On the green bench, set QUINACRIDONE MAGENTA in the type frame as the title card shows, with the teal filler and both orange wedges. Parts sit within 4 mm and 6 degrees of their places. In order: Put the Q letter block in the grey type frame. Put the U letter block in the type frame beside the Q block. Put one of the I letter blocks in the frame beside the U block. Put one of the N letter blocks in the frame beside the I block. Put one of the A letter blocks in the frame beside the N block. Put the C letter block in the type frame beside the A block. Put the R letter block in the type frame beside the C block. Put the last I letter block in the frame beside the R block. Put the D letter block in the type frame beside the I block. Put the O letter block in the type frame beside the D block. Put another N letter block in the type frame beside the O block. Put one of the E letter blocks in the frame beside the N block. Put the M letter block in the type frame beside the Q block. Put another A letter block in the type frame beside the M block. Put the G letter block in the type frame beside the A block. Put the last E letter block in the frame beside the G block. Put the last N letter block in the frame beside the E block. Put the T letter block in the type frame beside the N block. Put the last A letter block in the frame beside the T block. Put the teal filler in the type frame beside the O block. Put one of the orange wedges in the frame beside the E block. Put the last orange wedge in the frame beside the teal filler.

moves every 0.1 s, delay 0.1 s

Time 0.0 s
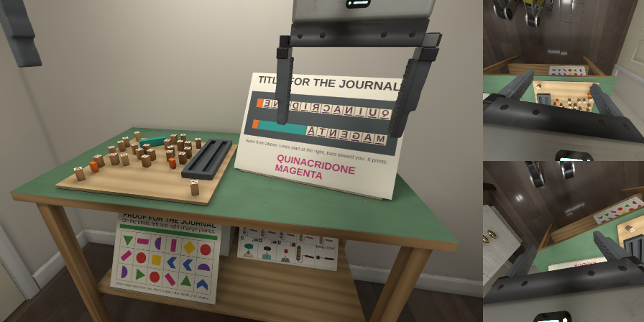C526 R525520311500600500407500536110e565479252 L425504322500600500407500536110e404477259 E522526

hold
R500498500 L500498500
R500494500e500494500 L500494500e500494500
R500489500e500488500 L500489500e499488500
R500484500e500483500 L500484500e499483500
R500480500e500481500 L500480500e500480500
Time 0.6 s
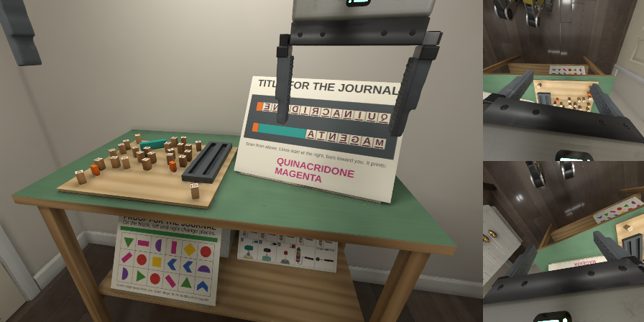C526 R525520311500600500407500536110e565480252 L425503322500600500407500536110e404478259 E522526

R500475500e499479500 L500475500e502478501
R500474500e498479500 L500474500e502478501
R500478500e499479500 L500478500e501479500
R500480500e500480500 L500480500e500480500
R500480500e500480500 L500480500e500480500
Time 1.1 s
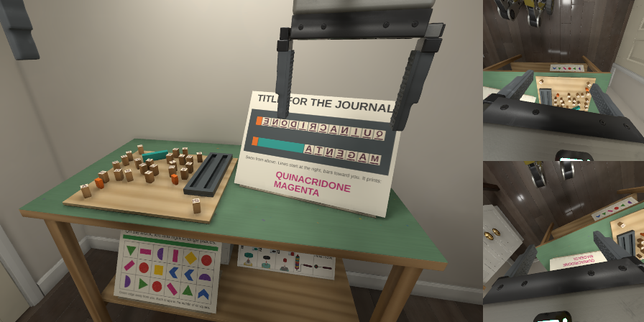C526 R525518311500600500407500536110e564480252 L425502322500600500407500536110e405478259 E522526

R500481500e500480500 L500481500e500480500
R500480500e500480500 L500480500e500480500
R500481500e501480500 L500481500e499480500
R500480500e501480500 L500480500e499480500
R500480500e500480500 L500480500e500480500
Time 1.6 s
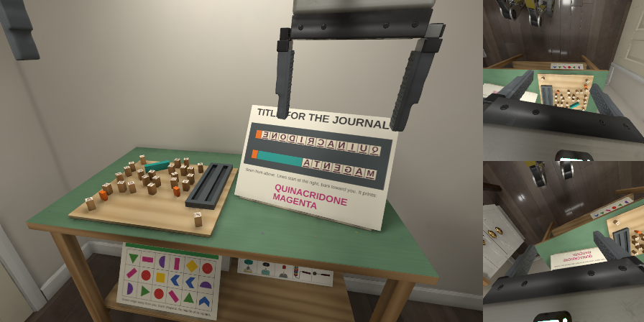C526 R525518311500600500407500536110e564480252 L425502322500600500407500536110e405478259 E522526

R500479500e499480500 L500480500e501480500
R500481500e500480500 L500481500e500480500
R500481500e500480500 L500480500e500480500
R500481500e500480500 L500481500e499480500
R500480500e500480500 L500480500e500480500
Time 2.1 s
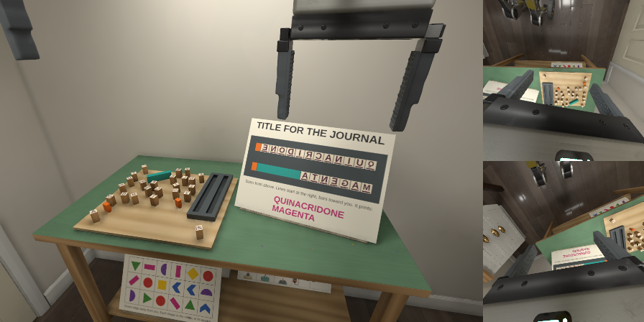C526 R526518311500600500407500536110e564480252 L425502322500600500407500536110e405478259 E522526

R500480500e500480500 L500481500e500480500
R500481500e500480500 L500481500e500480500
R500483500e501480500 L500483500e498481499
R500487500e502482500 L500487500e497483499
R500493500e502489500 L500493500e498490499
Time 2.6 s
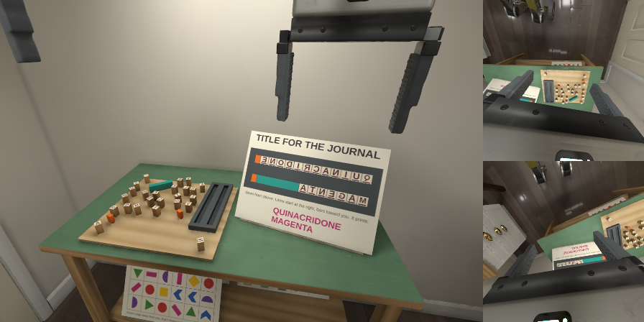C526 R525519311500600500407500536110e564480252 L425503322500600500407500536110e405478259 E522526

hold
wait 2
R500499500
hold
B500500502
B500500509
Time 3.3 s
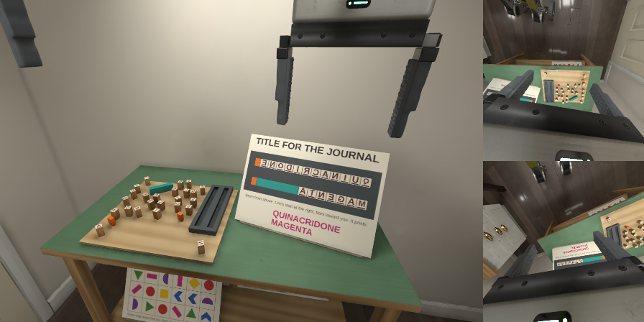C526 R526520311500600500407500536110e565479252 L425504322500600500407500536110e404477259 E522526

B500500519
R499500500 L499500500 B500500530
L498500500 B500500540
B500500549
L499500499 B500500557
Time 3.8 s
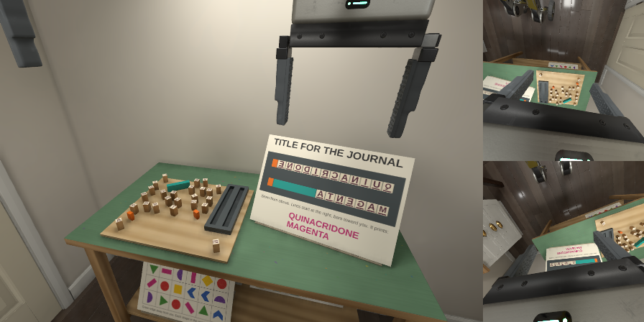C526 R525520311500600500407500536110e564479252 L425504322500600500407500536110e404478259 E522526

R499500500 B500500565
B500500570
B500500574
R500499500 B500500576
B500500578
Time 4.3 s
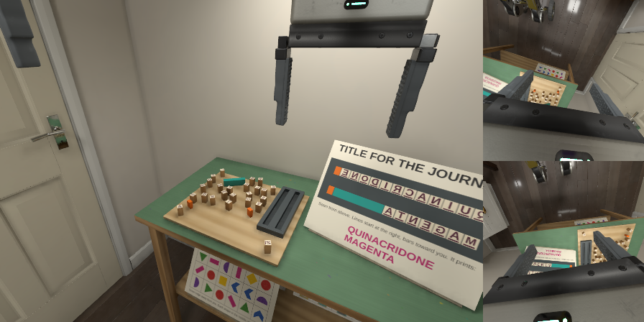C526 R525520311500600500407500536110e564479252 L425504322500600500407500536110e404478259 E522526

B500500578
B500500576
B500500572
B500500567
B500500561
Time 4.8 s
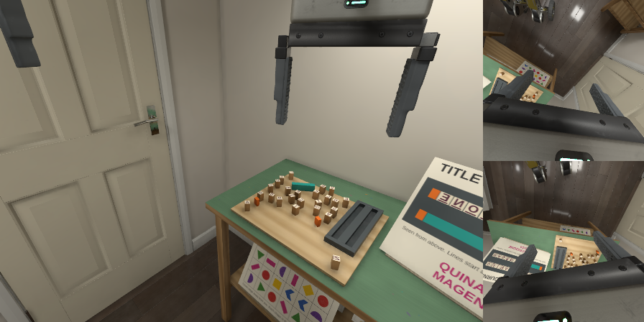C526 R525520311500600500407500536110e564479252 L425504322500600500407500536110e404478259 E522526

B500500553
B500500545
B501500536
R501500500 B501500526
L501500501 B500500515
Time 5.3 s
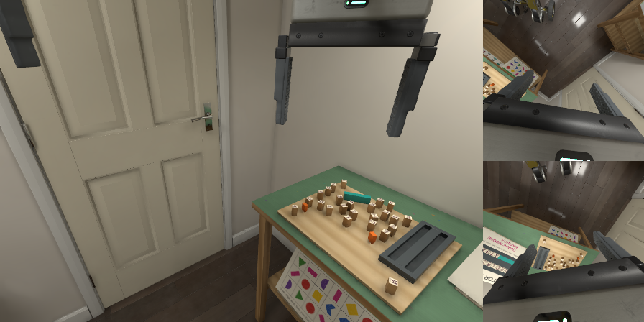C526 R525520311500600500407500536110e564479253 L425504322500600500407500536110e404478259 E522526

B501500504
R501500499 L501499500 B509500490
B522499476
L503501504 B536499462
B548498451
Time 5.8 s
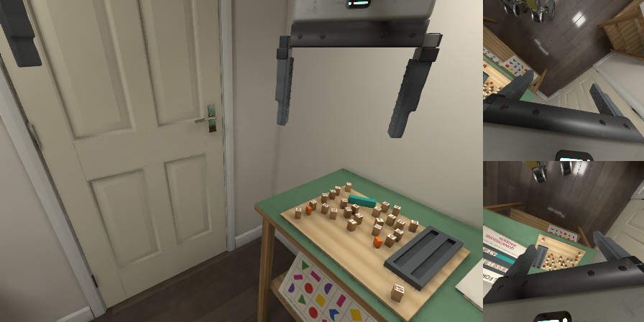C526 R526520311500600500407500536110e565479253 L425504322500600501407500536110e405478260 E522526

R502501502 B556497442
B559497438
B559497437
B557497440
B551497447
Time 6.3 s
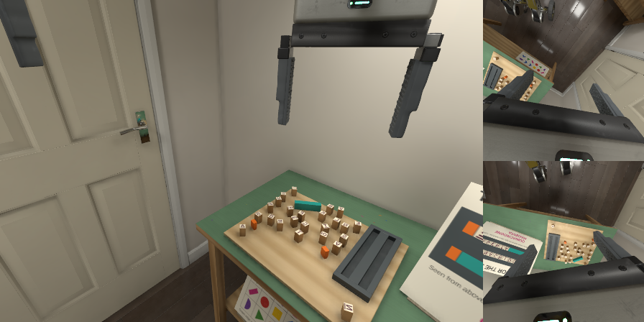C526 R526520311500600500407500536110e565479252 L426504322500600500407500536110e404477259 E522526

B541498457
B528499469
B515499483
R497499498 L497499496
R498499498 L498499497
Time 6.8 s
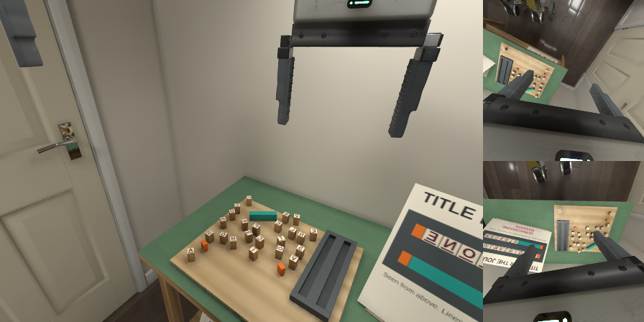C526 R526520311500600500407500536110e565479252 L425504322500600500407500536110e404477259 E522526

B500500499
B503500497
B505501496
B505501495
B506500494
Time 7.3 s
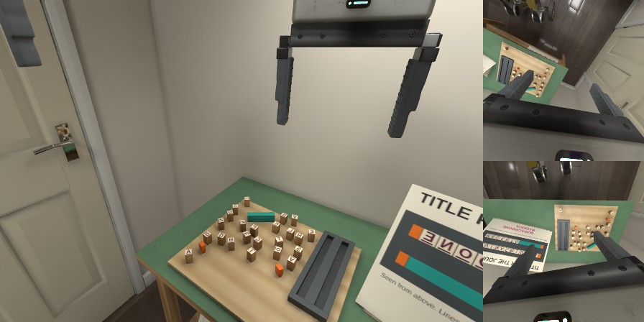C526 R525520311500600500407500536110e565479252 L425504322500600500407500536110e404478259 E522526

B507499494
B507500493
B507500492
B508500491
B509500491
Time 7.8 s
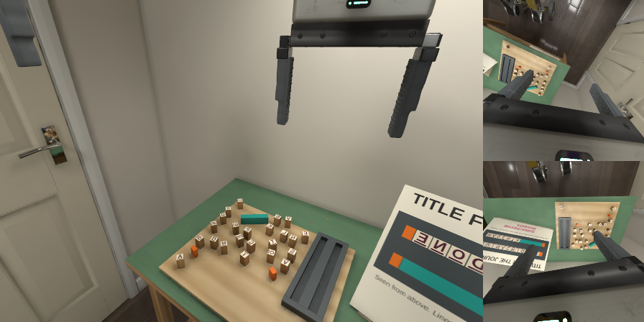C526 R526520311500600500407500536110e565479252 L425504322500600500407500536110e404478259 E522526

B509500490
B510500490
B510500490
B510500489
B510500489
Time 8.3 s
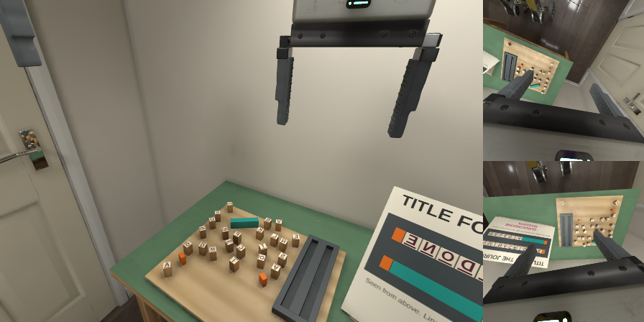C526 R526520311500600500407500536110e565479252 L425504322500600500407500536110e404478259 E522526

B511500489
B511500489
B511500489
B510500489
B510500489
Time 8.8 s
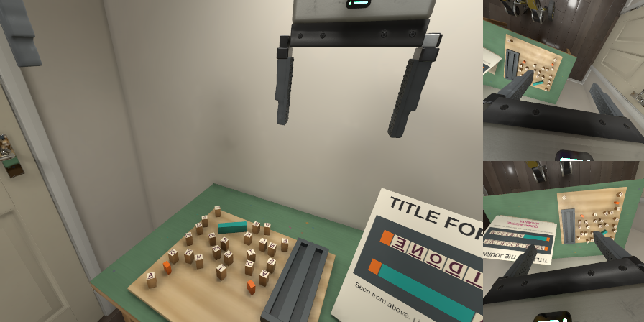C526 R526520311500600500407500536110e565479252 L425504322500600500407500536110e404478259 E522526

B510499489
B510499490
B509500491
B508500491
B508500491
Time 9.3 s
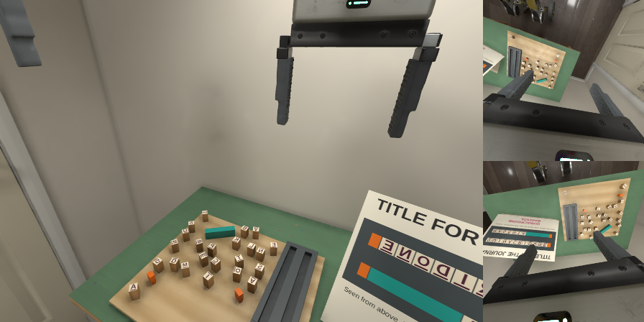C526 R525520311500600500407500536110e565479252 L425504322500600500407500536110e404477259 E522526

B507500492
B507500493
B506500494
B505500495
B504500496
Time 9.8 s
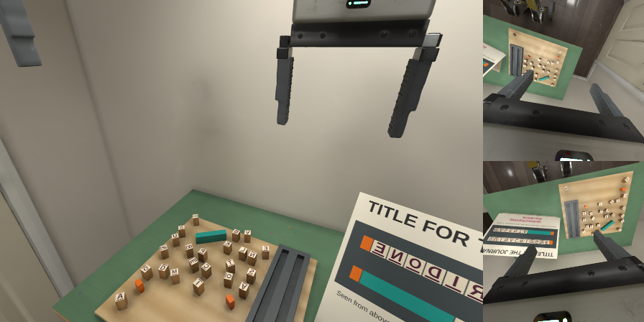C526 R526520311500600500407500536110e565479252 L425504322500600500407500536110e404477259 E522526

B503500496
B503500497
hold
hold
hold
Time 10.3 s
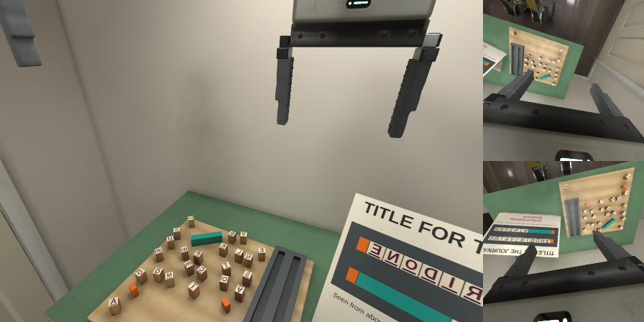C526 R526520311500600500407500536110e565479252 L425504322500600500407500536110e404477259 E522526

hold
hold
hold
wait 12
E501501
E506517
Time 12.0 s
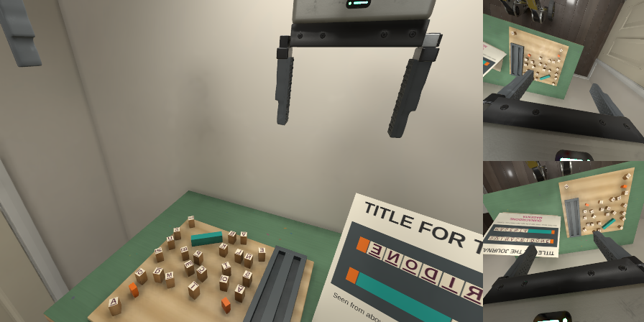C526 R526520311500600500407500536110e565479252 L425504322500600500407500536110e404478259 E522526

E516545
E527575
E534592
E532586
E522560
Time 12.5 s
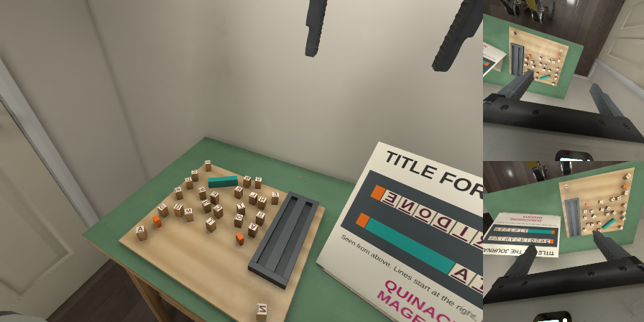C541 R534513311500600500411500545110e567473248 L435497331500600500411500545110e408471270 E527541

hold
hold
hold
hold
hold
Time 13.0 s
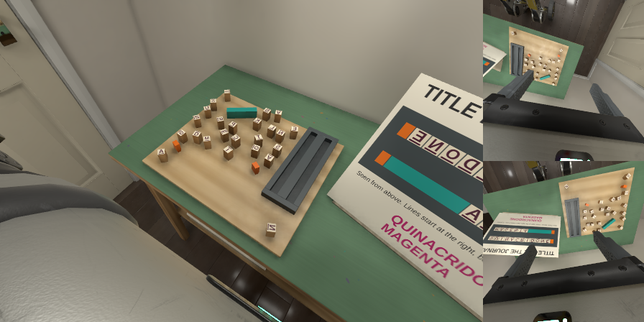C553 R540509311500600500414500552110e569468246 L443493338500600500414500552110e412466280 E532553

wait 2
B500500492
B500500475
R501500500 L501500500 B500500459
L502500500 B500500452
B500500456
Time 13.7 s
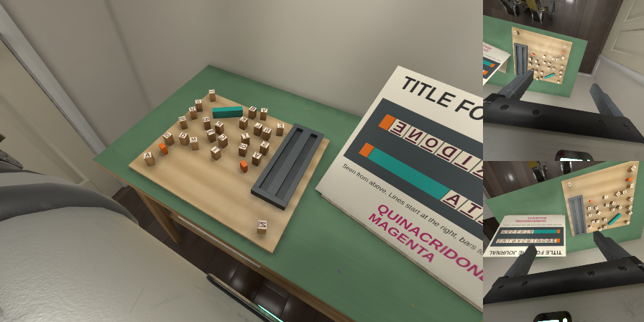C553 R540509311500600500414500552110e568468247 L443493338500600500414500552110e410466279 E532553

L500500500 B500500470
hold
L498500500
hold
hold
